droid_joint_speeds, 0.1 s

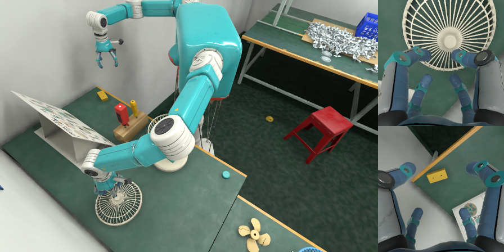R joints 76 33 -61 85 80 -97 7, 495 -106 260, 1 0 -100, 54 84 0, 89, tips 0 -51 123, 52 0 123, 0 51 123, -51 0 123. L joints 57 83 -87 84 97 -57 -48, 413 546 107, 0 0 -100, -50 86 0, 42, tips 0 28 123, 27 0 123, 0 -28 123, -28 0 123. Torso joints 549. Base. Camera 188 863 901, -12 -62 -78, -99 9 8

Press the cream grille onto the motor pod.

[0.00, -0.03, -0.01, -0.07, 0.00, 0.01, -0.04, 0.29, 0.000, 0.000, 0.000, 0.000, 0.000, 0.000, 0.000, 0.000, 0.000, 0.000, 0.000, 0.000, 0.01, -0.02, 0.00, -0.02, 0.00, -0.02, 0.00, 0.67, 0.000, 0.000, 0.000, 0.000, 0.000, 0.000, 0.000, 0.000, 0.000, 0.000, 0.000, 0.000, 0.000, 0.000, 0.000, 0.00]
